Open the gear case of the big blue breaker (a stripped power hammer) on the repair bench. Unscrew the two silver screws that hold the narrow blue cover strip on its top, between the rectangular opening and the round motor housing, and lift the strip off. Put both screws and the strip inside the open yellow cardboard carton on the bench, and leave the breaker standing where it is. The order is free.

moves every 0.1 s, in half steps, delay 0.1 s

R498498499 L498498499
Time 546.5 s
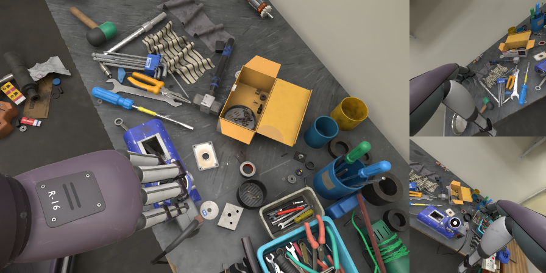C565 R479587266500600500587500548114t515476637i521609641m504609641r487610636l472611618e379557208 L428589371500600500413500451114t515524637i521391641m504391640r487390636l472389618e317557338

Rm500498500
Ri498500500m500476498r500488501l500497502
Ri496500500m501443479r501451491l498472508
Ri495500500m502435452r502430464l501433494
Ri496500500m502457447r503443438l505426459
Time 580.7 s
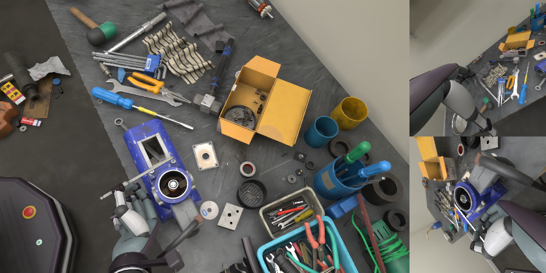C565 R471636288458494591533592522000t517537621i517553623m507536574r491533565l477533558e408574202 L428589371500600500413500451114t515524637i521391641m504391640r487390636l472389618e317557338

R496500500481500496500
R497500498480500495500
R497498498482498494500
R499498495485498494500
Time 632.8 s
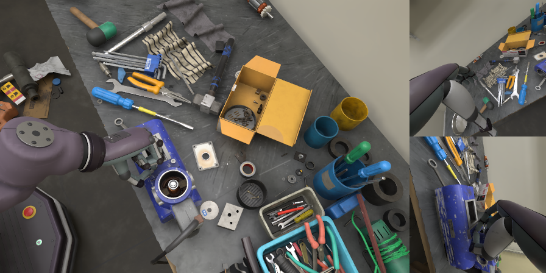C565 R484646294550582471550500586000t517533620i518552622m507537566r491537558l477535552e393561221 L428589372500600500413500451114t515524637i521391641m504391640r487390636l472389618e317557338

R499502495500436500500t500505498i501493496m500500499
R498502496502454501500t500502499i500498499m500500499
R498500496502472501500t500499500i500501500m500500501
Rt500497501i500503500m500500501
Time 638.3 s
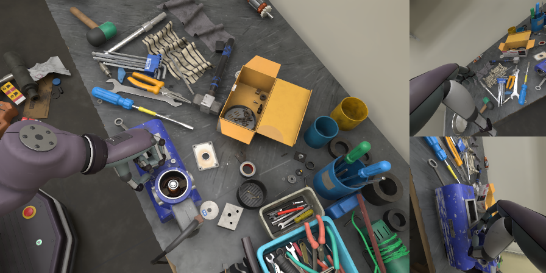C565 R484647294546583467559500581005t517527621i517557621m507537566r491536557l477535551e393561220 L428589372500600500413500451114t515524637i521391641m504391640r487390636l472389618e317557338

R499498502498598499500t500501500
R497498501498594499500t500504501i500497502m500498514r500496513l501496511
R497498501498568499500t500504501
R496500500498540499500t499499501i500497502
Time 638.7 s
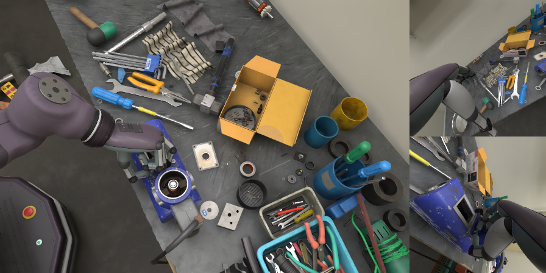C565 R483647293523583448591500540001t517529621i517556622m507534574r491533565l478532558e398564235 L428589372500600500413500451114t515524637i521391641m504391640r487390636l472389618e317557338

Ri501496501
Ri501495500
Ri500499500
Rt500504499i500497498m499501499r500500499l500501499
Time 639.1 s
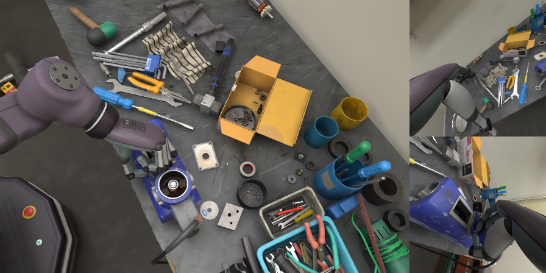C565 R483646293517582446596500529002t516527622i517554623m507534580r491532570l478531562e400566241 L428589372500600500413500451114t515524637i521391641m504391640r487390636l472389618e317557338

Rt501508497i501493496m500500496r500500496l500501497
R498502499t501510496i502491495
Rt501508497m500500496r500500496l500500497
R498500499500496500500i502491496m500500496r500501496l500501497
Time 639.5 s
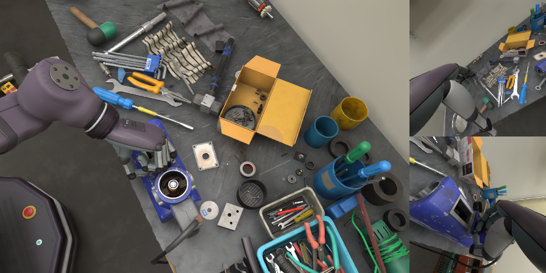C565 R483647293517582445596500529000t516530621i517553622m507535576r491532566l478532559e400566241 L428589372500600500413500451114t515524637i521391641m504391640r487390636l472389618e317557338

R498500499500478500500m500500496l500501497
R498502499500460500500m500500496r500501497l500501497
R497502498500444500500m500500496r500501497l500501497
R497502498500436500500
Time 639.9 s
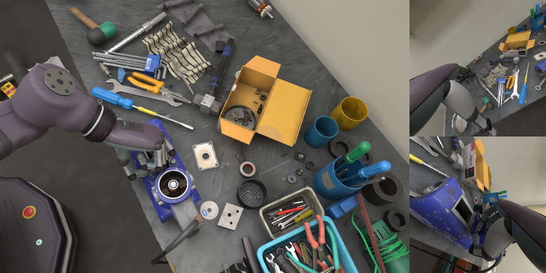C565 R483646293523582448591500540000t517530621i518553623m507535571r491533562l478533556e399565238 L428589372500600500413500451114t515524637i521391641m504391640r487390636l472389618e317557338

R497502498500434500500m500501497r500501497l499501497
R497502498500432500500
R496502495500432500500m500501498r500502498l499501498
R495502497500432500500t500507498i501491495m500502498
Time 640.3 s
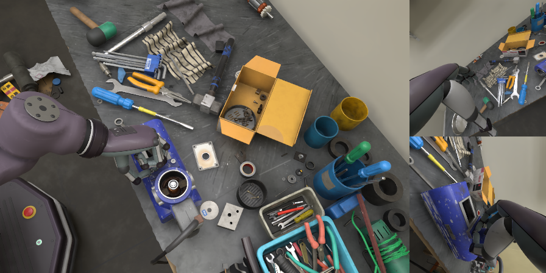C565 R484646294540582459572500569000t517533620i518552622m507536567r491535559l477535552e395562228 L428589372500600500413500451114t515524637i521391641m504391640r487390636l472389618e317557338

R494502494500432500500i501491496l500501500
R496502495500432500500t501507498
R496502495500432500500
R496502495500436500500t501505498i501493496
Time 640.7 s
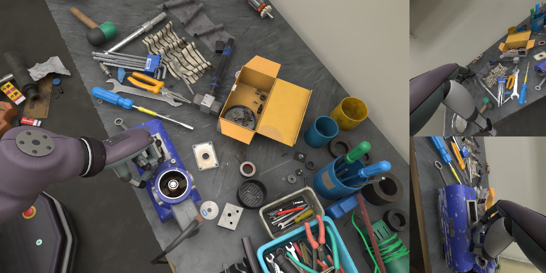C565 R484646294552582476542500591000t517533621i517552623m507538566r491536558l477536552e392561219 L428589372500600500413500451114t515524637i521391641m504391640r487390636l472389618e317557338

R496502495502454501500t500502499i500498499
R498502496502472501500t500499500i500501500
R497502498t500496501i500503500
Rt499494502i499505500
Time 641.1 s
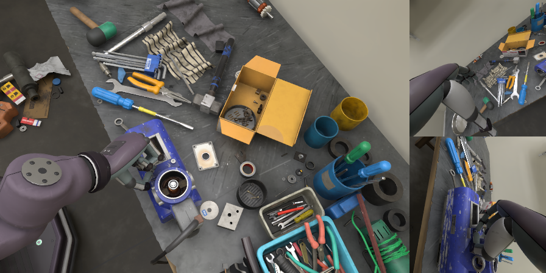C565 R484647295557582489519499598000t517532620i517553622m507538566r491536558l477536552e391561214 L428589372500600500413500451114t515524637i521391641m504391640r487390636l472389618e317557338

Rt499493501i499507501m500498506r500498505l501498504
Rt500492502i499507501m500497509r500496508l501496507
Rt500493501m500497509r501497508l501497507
R498500499500504500500t500495501i499504501m500500507r500499506l500499506
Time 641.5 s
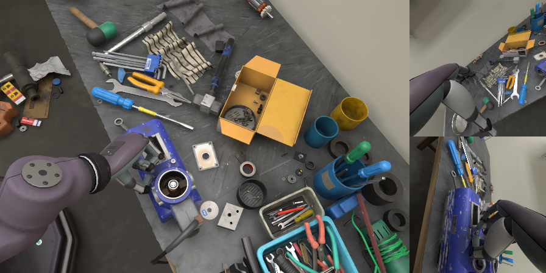C565 R484647295557582490519499598008t516523622i516559622m507534574r491532565l478532559e391561214 L428589371500600500413500451114t515524637i521391641m504391640r487390636l472389618e317557338

R500500500500530500500t500498500m500501506r500500505l500500504
R501500503500558500500t500505499i500498500m500501502r500500502l500500502
R502500504500582500500t501509498i501493498m500500497r500501497l500500497
R501500503497594501500t501511497i502491496r500500496
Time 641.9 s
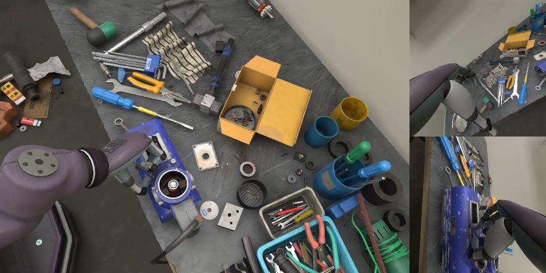C565 R484647294553582480536499593008t516524621i516559622m507535579r491532569l478532562e392561215 L428589372500600500413500451114t515524637i521391641m504391640r487390636l472389618e317557338

R502498501497598501500t501507498i501494498m500500496r500500496
R500498504498598499500t500498501i499505503m500500503r500499504l500500503
R499498502498598499500t500495502i498507504m500499504
R497498501498594499500t500496502i499502503m499500505
